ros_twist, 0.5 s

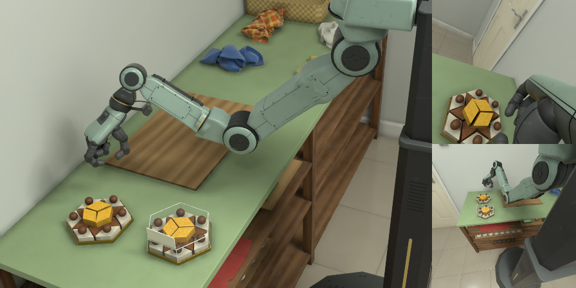R 722 235 954, 0 0 -100, 56 83 1, 19, tips 22 29 129, 23 83 130, 8 52 89, -13 48 80. Base. Camera -228 1336 1996, 39 -72 -58, -90 -42 -8

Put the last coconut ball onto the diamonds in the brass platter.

twist: {linear: {x: 0.005, y: -0.020, z: 0.006}, angular: {x: 0.00, y: 0.00, z: 0.00}}
gripper: {position: 0.019}
thumb: {thumb_x: 0.000, thumb_y: 0.000, thumb_z: 0.000}
index: {index_x: 0.000, index_y: 0.000, index_z: 0.000}
middle: {middle_x: 0.000, middle_y: 0.000, middle_z: 0.000}
ring: {ring_x: 0.000, ring_y: 0.000, ring_z: 0.000}
cmd_vel: {linear: {x: 0.000, y: 0.000}, angular: {z: 0.000}}
